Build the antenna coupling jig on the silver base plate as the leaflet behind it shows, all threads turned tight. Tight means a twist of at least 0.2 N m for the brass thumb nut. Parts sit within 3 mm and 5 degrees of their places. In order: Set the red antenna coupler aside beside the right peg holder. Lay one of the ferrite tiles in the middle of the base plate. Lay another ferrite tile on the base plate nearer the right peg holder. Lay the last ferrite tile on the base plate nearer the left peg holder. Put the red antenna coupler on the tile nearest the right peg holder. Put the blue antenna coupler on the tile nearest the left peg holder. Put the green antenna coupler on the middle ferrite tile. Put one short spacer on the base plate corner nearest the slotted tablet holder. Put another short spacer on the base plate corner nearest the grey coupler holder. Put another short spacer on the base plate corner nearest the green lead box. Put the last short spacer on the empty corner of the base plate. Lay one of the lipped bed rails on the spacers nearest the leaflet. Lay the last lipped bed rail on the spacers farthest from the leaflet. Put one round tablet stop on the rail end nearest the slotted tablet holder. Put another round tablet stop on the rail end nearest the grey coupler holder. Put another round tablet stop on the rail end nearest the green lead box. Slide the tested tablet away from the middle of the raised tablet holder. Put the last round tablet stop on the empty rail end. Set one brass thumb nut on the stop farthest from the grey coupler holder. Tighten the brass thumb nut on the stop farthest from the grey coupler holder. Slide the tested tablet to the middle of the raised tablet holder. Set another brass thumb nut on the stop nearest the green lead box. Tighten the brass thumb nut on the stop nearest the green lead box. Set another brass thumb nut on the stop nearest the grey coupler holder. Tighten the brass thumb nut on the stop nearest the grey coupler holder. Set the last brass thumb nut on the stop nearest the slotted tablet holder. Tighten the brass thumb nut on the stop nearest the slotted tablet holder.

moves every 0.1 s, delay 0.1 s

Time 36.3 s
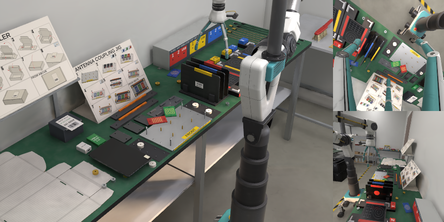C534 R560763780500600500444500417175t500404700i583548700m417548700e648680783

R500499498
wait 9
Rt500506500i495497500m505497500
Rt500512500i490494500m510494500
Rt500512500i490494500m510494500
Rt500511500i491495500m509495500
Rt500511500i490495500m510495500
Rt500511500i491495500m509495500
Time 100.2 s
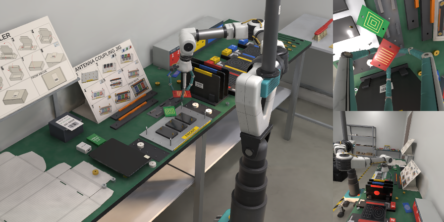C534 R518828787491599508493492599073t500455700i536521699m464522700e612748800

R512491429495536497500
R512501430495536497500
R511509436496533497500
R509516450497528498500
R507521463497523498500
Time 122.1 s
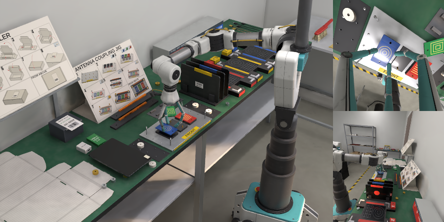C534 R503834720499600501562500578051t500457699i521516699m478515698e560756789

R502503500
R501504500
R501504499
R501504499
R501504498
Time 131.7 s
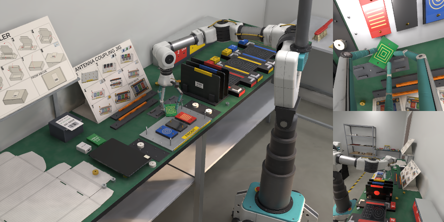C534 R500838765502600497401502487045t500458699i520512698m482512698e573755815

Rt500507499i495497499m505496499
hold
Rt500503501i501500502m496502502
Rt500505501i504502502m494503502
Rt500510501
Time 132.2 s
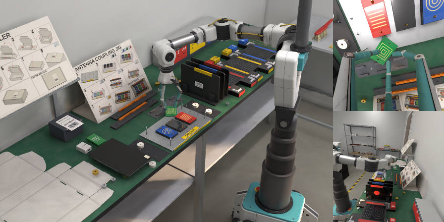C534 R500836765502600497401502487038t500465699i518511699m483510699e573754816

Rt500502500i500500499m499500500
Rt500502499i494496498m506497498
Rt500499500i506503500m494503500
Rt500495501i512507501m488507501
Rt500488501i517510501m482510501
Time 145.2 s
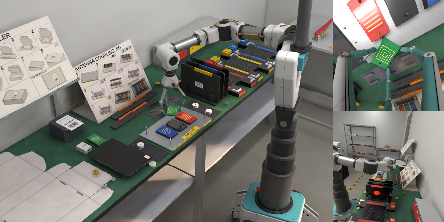C534 R504842768500600500401500515079t500454700i540523699m460523699e576756819

Rt500512500i490494500m510494500
Rt500499500i490494500m510494500
Ri490493500m510493500
Ri490493500m499499500
Ri490492500
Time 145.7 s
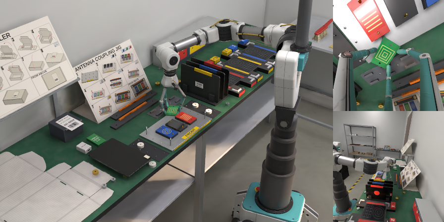C534 R504841767500600500401500515064t500454700i530519700m471518700e576756819

Rt500505499i496496498m505496498
Rt500508499i495495498m511493498
hold
R501501499t500506500i495495499
hold
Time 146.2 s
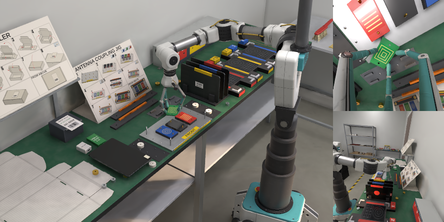C534 R504841767500600500401500515055t500457699i525517699m476516699e576756819

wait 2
R501500499
hold
R501499499
hold
R501498499
R501497499
R501496499
R501494499
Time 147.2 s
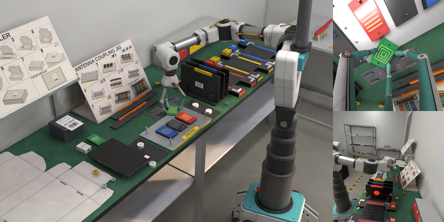C534 R504841768500600500401500515053t500457699i523516699m477515699e576756819

R500492498
R500489498
R500487498
R501486499
R501489499
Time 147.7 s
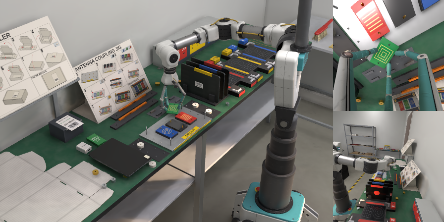C534 R504838767500600500401500515053t500457699i523516699m477515699e576754819

hold
hold
hold
hold
R501493499
R501487499
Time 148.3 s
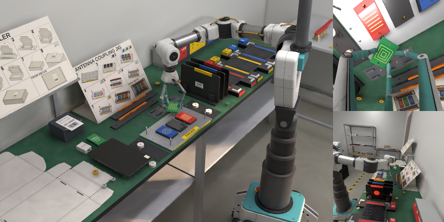C534 R504836767500600500401500515053t500457699i523516699m477515699e576753819

R500481499500503500500
R500477499500507500500
R500474498500516500500
R502472497500525500500
R504473491500533500500
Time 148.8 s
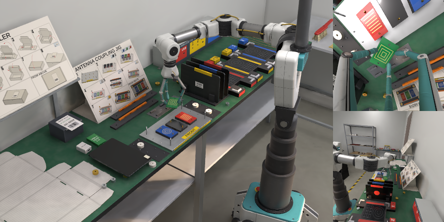C534 R504828767500600500403500525053t500457699i523516699m477515699e576750820

R506475483500538500500
R508481475500540500500
R510486469501541501500
R511492467501542501500
R511495466500542501500
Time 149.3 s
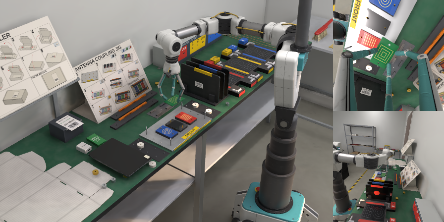C534 R506820760500600500430500571053t500457699i523516699m477515699e574746818

R511498465499542500500
R511499465499542500500
R511501465499542500500
R511502465500542501500
R511507467499542501500
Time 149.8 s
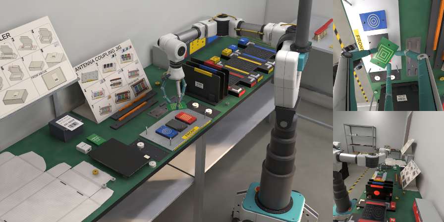C534 R510819746499600500482500598053t500457699i523516699m477515699e570747813

R510513470499542501500
R508521479499541500500
R505526486499540500500
R503526494499536500500
R501524497499530501500
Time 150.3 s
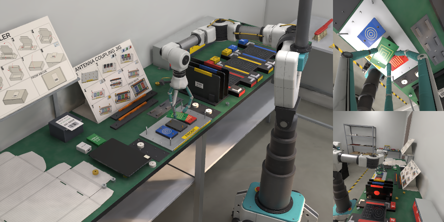C534 R513827736498600500538501592053t500457699i523516699m477515699e568751808

R501518499500521501500
R501513499500514500500
R501508499500508500500
R500505499
hold
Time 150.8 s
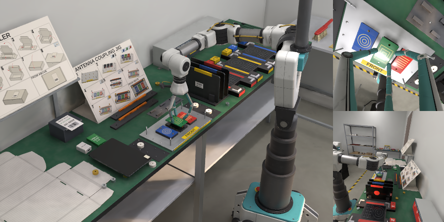C534 R514834736498600500561502579053t500457699i523516699m477515699e568756808

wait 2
R501499499
R501501499
R501503499500500499500
R501505499
R500505499
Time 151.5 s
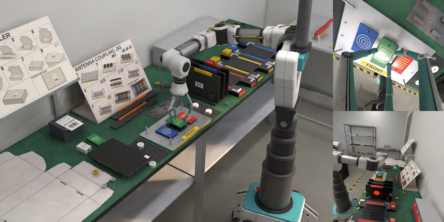C534 R513835736498600499561502579053t500457699i523516699m477515699e568757808

R500505499
R500505499
R501505499
R501505499
R501504499
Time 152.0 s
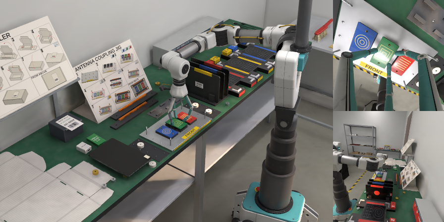C534 R513837736499600499561501579053t500457699i523516699m477515699e568758807

R501504499
R501503499
hold
R500501499
hold
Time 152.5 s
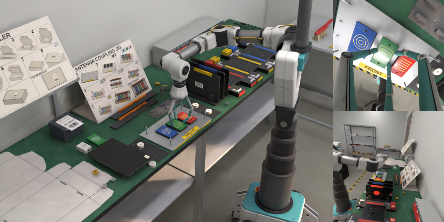C534 R514839736499600499561501579053t500457699i523516699m477515698e568759807

hold
R500499499
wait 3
Ri499497499
Rt500504500i502498500m499498500
Rt500500499i509503501m491503501
Rt500497500i516507501m483507501
Rt500495500i516508500m483508500
Ri510505500m490506500
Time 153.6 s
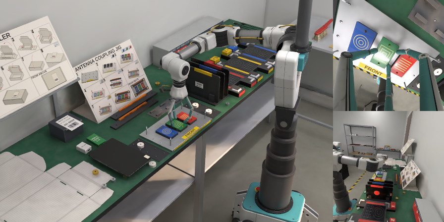C534 R513839736499600499561501579065t500456699i531519700m469518699e568759807

hold
Rt500498500
Rt500499500
R501495499t500500501
R501489499t500501500i499500500m501499500
R503481499t500507500i494497500m506497500
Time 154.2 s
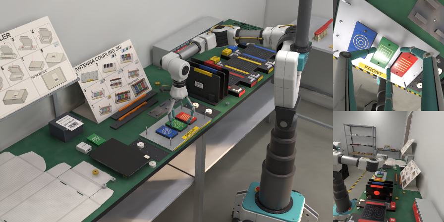C534 R513838736499600499561501579082t500452700i541524700m459524699e568758807

R505476501t500512500i490494500m510494500
R513476503500496500500t500512500i490494500m510494500
R521479507501491501500t500512500i490494500m510494500
R537483513502481501500t500512500i489494500m510494500
R552487519502472501500t500512500i489494500m510494500
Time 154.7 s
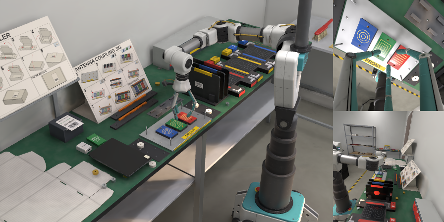C534 R518830738498600500557502582051t500469700i528516700m472516699e570754810

R565492526503464501500t500510500i490494500m510494500
R573495531503460500500t500505499i494497499m506497499
R575497536504457500500t500501500i499499500m501500500
R574498540505456499500t500501500i499499500m501500500
R570499546505456499500t500505499i494496499m506496499
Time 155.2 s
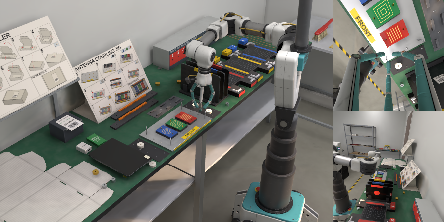C534 R544827750495600502508498600027t500480699i517510699m482511699e582751827

R566500551505457499500t500501500i499500500m502499500
R559500553505459499500i501501500
R553500552505461499500t500498501
R544500546505466498500e567489533
R536501538504472498500e560490525
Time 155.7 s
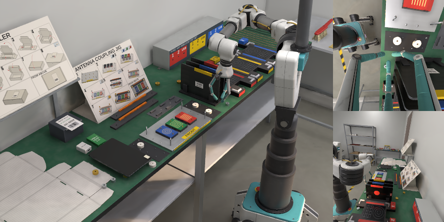C534 R569827771492600505451492587024t500481700i516509699m484509699e608747846

R528502528503479498500
R520503520502484499500
R514504514502489499500
R509504508501493500500
R505504504501496500500
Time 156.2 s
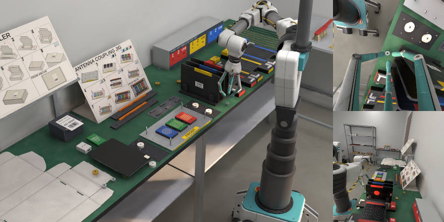C534 R579829782492599507430490570024t500481700i516510699m484509699e627745853

R502504501
hold
hold
hold
R501506500
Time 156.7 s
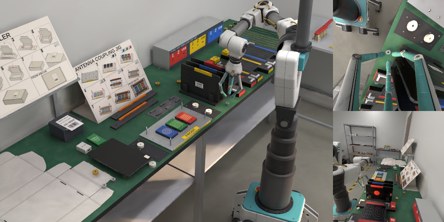C534 R580830783492599507428489569024t500481700i516510699m484509699e629745854

R500514501
R500522501
R499526501
R499526501
R499523501
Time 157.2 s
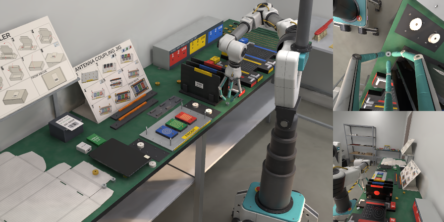C534 R580837784492599507428489569024t500481700i516510699m484509699e629748854

R500518500
R500513500
hold
hold
hold
